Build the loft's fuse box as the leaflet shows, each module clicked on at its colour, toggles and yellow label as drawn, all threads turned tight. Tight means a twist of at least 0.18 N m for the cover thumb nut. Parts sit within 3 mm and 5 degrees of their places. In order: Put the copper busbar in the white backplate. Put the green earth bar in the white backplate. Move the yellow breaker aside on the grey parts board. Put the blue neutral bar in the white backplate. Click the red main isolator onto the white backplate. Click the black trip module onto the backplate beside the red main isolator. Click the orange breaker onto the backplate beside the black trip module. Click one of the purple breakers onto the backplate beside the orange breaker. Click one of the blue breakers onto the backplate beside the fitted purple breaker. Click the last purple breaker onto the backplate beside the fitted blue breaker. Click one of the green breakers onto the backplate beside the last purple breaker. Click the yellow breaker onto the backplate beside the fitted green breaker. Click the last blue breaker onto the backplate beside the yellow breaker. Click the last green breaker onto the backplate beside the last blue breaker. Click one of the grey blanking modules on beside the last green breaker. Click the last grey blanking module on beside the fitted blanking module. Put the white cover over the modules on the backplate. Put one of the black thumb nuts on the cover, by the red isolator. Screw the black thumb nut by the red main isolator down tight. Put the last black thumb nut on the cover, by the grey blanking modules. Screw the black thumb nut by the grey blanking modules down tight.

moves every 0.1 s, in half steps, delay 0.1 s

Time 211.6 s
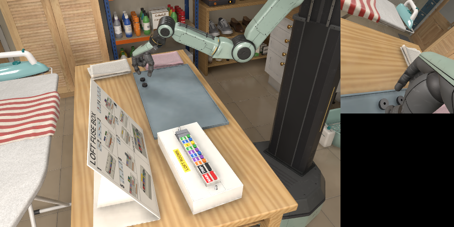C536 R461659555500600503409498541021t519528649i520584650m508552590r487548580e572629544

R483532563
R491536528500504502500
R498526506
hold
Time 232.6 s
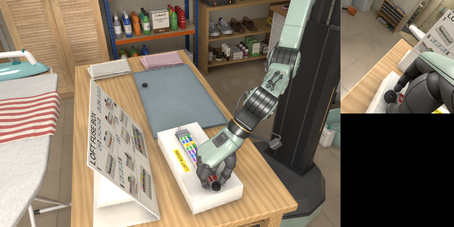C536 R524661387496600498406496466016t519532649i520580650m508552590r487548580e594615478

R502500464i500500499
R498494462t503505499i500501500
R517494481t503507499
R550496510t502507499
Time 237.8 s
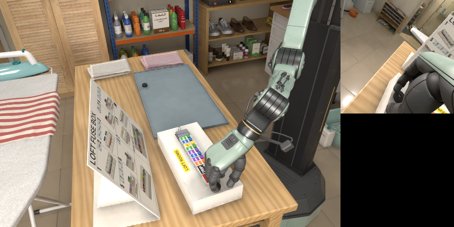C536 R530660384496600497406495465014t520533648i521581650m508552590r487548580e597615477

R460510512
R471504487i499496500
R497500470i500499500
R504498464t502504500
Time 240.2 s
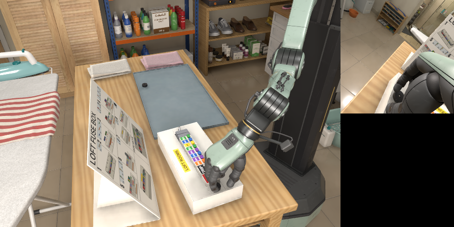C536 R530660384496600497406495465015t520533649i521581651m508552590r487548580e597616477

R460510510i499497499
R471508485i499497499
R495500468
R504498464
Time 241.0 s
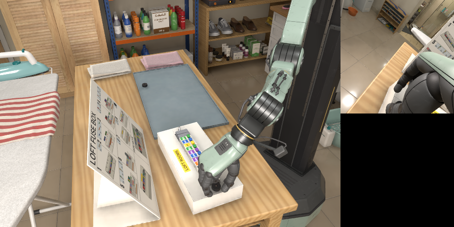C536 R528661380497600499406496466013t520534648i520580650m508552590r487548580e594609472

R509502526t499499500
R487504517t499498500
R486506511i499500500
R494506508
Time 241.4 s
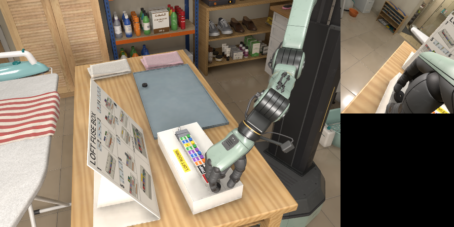C536 R531661383496600498406495465014t520533648i521580650m508552590r487548580e597615476

R498504508
R498506508
Ri498499500
R495506516
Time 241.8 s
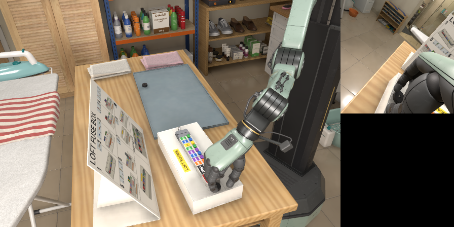C536 R530660384496600498406495465014t520533648i521580650m508552590r487548580e597615476

R491506528
R479508525
R464510506i499497500
R471508485i499497500
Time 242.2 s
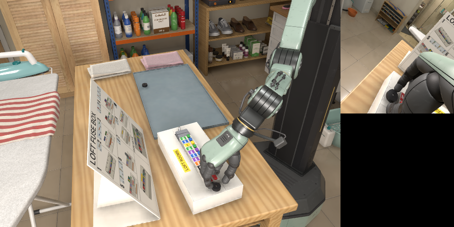C536 R527661387496600498406496466014t520533648i520580650m508552590r487548580e596616478

R493500470i500499500
R502498466
R498494464t503506500i500501500
R519494483t503508500
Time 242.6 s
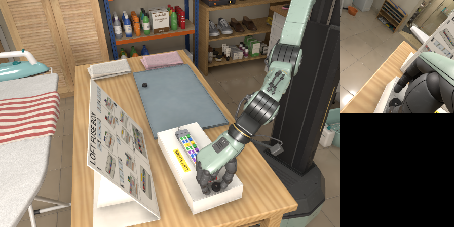C536 R525661381497600499406496466019t518527649i520579650m508552590r487548580e593611474

R555498512t502507499
R547502526t500502500
R507502526t500499500
R483504527t499498500
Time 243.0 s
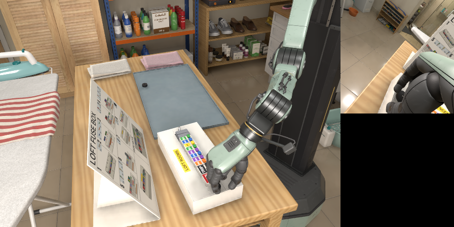C536 R532660383496600498406495466013t520535649i521580650m508552590r487548580e597614475

R479508533
R469506527
R455508516
R468510493i498500500
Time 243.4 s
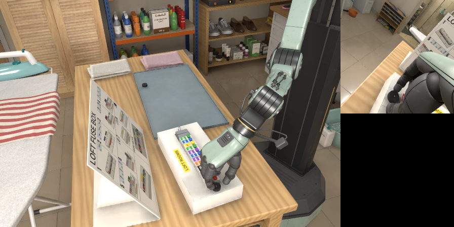C536 R527660387496600498406495465014t520533649i521580650m508552590r487548580e596616478

R493502470i499500500
R504500462
R502494460t505506500
R507494478t505509499i500499500
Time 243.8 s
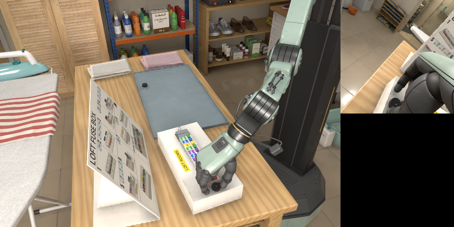C536 R525661381497600499406497466021t517526649i520580650m508552590r487548580e593611474

R520496503t503508499
R519502525t500502500
R502504536t499499500
R493504528500480500500
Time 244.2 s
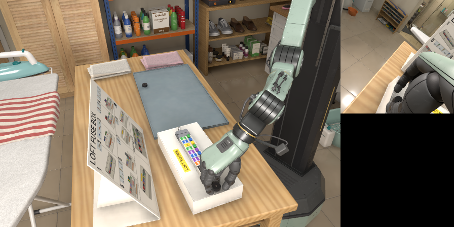C536 R527661383496600499406496466012t520535649i520580650m508552590r487548580e595612474

R495502512502454500500
R496502502502458500500t500499500
R498500500500482500500
hold
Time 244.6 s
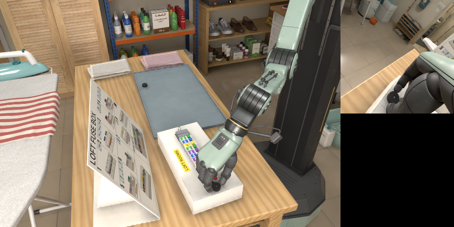C536 R526661385496600499417496444014t520533649i520580650m508552590r487548580e594617481

hold
Ri500498500
Rt500504500i501494500
Rt500505500
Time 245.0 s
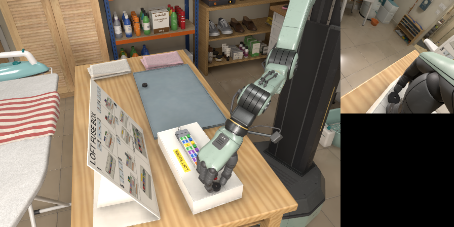C536 R526661385496600498417496444014t520533649i520579650m508552590r487548580e594618481

Ri500498499
Rt500502499i501495498
Rt501514496i502482495m500500497r500500498
Rt503525491i505471490m500499496r500500496
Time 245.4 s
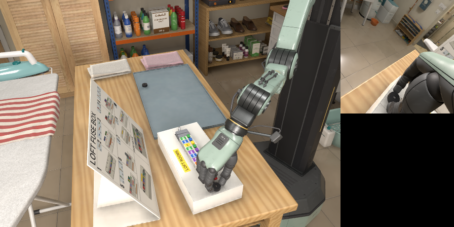C536 R526661385496600498417496444010t520535649i521577650m508553590r487548580e593617481

Rt504534486i507464484
Rm500500496r500500496
R502500502500520500500t504534486i506464484m500500496r500500497
R500500502498546498500m500500496r500500497
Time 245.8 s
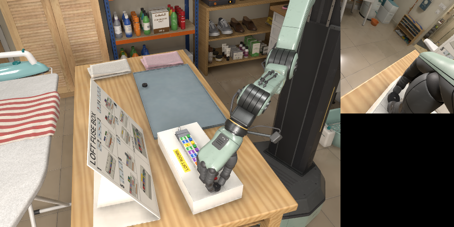C536 R526661385496600498416496446007t519537648i521575650m508552585r487548575e593617481

R500500502498562498500m500500496r500501497
R500500502500568500500
R500500504500556500500t509533487i505465484m500500496r500501497
R502498504500530500500t511532488i504466485m500500496r500501497
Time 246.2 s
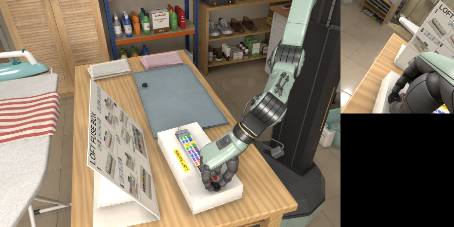C536 R526661385496600498401496487006t514538647i523574650m508552580r487549571e595611473

Rt512531489i504468486r500501497
Rt513530489i505469487m500501498
Rt512529489i503470487m500502499r500502498
Rt512528490i504471488
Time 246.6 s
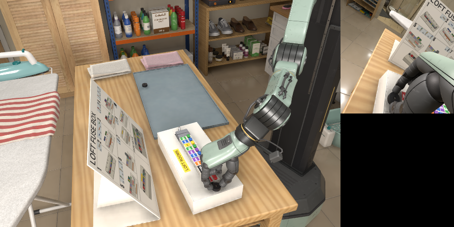C536 R526661385496600498400496495007t516537648i521574650m508553576r487550568e595608470

R502500502
R502500498500494500500t505516495i499481493
R502500496500484500500t498501500i496497499m500499500r500499501
R502500496500480500500t498499500i496501500
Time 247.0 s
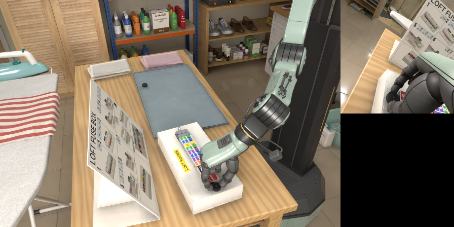C536 R526661386496600498400496492008t518537648i525574651m508554576r487552567e595609471

hold
Rt500500499i500500499
Rt500499499i500500499
Rt500496499i500503499
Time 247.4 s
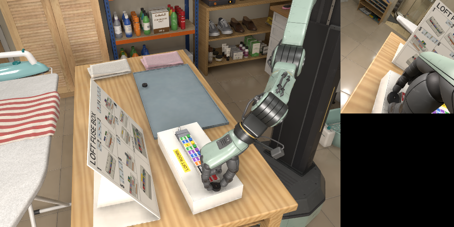C536 R526661385496600498401496485011t517535648i523577651m508553576r487551568e595611472

R500500500t500496500
R500500500500488500500
R500500500502464500500t501500501i499501500m500499504r500499503
R498500502502448500500t502501501m500500507r500499506
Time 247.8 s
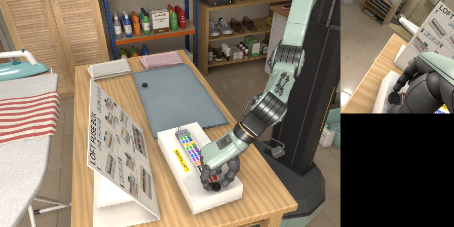C536 R527661385497600499403496478016t517531648i522580650m508553576r487551568e595611473

R498500502502442502500i498500500m500500507r500497508
R498500502500452502500m500500507r500498508
R498498502498476500500t501500500m500500503
R500498500m500500503r500500503
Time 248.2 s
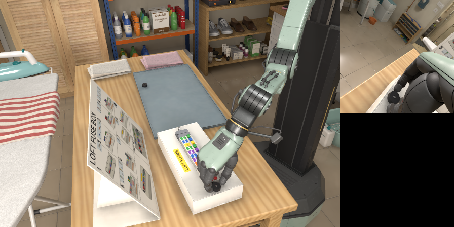C536 R526661386496600499417496444015t518533648i520581650m508552585r487548577e594617480

Ri500499500m500500503
Rt501503500i500497500m500500504r500500501
Rt500504500i500495500
Ri500495500
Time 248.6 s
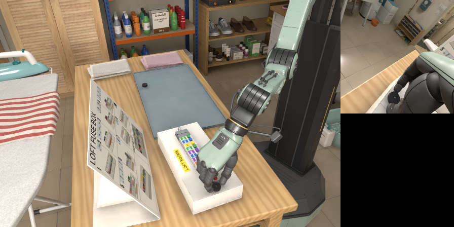C536 R526661385496600498418496444014t519533648i520580650m508552588r487548579e594618481

R500500500t500503500i500495500
Rt501503499i501495499
Rt502517495i503482494m500500498r500501498
Rt503529489i505470488m500500496r500500496
Rt504532487i506467485
R500500500500512500500t504534487i506466485m500500496r500500496
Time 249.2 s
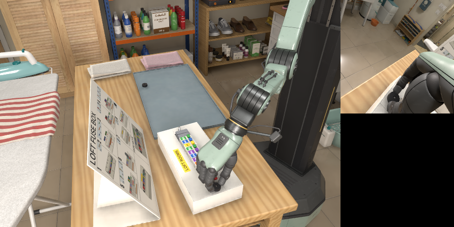C536 R526661385496600498417496444008t519537648i521575650m508553587r487549578e593618481

R500500500500538500500m500500496r500500497
R502500500498558498500m500500496r500500497
R502500500498566498500i504466485m500500496r500501497
R500500500500562500500t509533487m500500496r500501497
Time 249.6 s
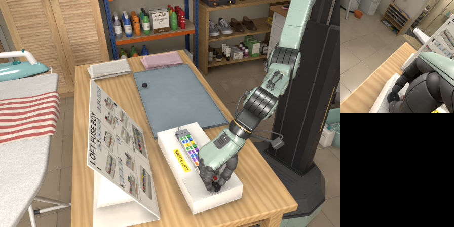C536 R526661385497600498406496466006t516538648i524575650m508553582r487548573e595615477

R500500502500538502500t513533487r500501497
Ri505467485m500500497r500501497
R500502506502502500500
Rt515533487i505470487m500501498r500501498
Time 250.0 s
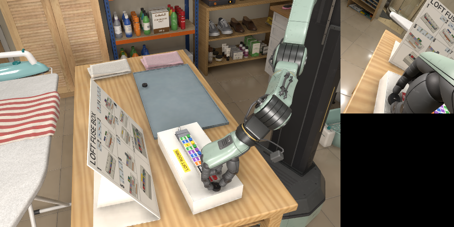C536 R526661385496600497400496495006t512538647i522574650m508553579r487549570e595608470

Rt506526489i504473487r500502499
Rt506524490i504475489m500501499
R502512502502498498500t506523491i504476489
R502514500502488498500t504515495i501484494m500499503r500499503
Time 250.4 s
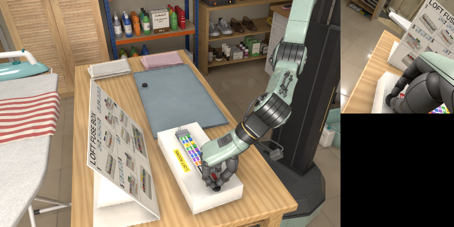C536 R526660385495600498400495495000t517546646i524567648m508554576r487552568e595608470

R502514502502480498500t504502500i500498499m500499505r500497508
Rt503490502i499510502m500499511r500498507
Rt502485502i498514502m500500507r500499507
Rt502483503i498516502r500499506
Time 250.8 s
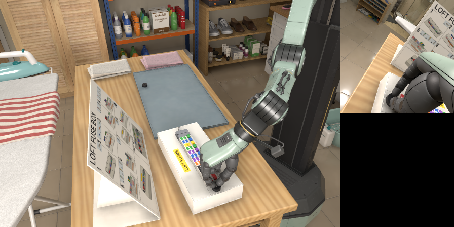C536 R526660385496600498401496486000t518546646i522568648m508552582r487549574e595610472

Rt502482503i498515502m499500503
Rt502481503i500503500m499500503
R506512500502496500500t502479503i500498500
R508504500502490500500t502477503i500498499m500500502
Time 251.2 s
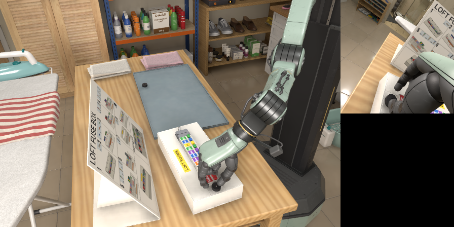C536 R525660385496600498401496486008t519541646i520584651m508552587r487548580e595610472

R502486498500484500500t500493501i499500500
R498480500500482500500t499505500
R500486504500482500500i499502500
R500488502500482500500t499506499
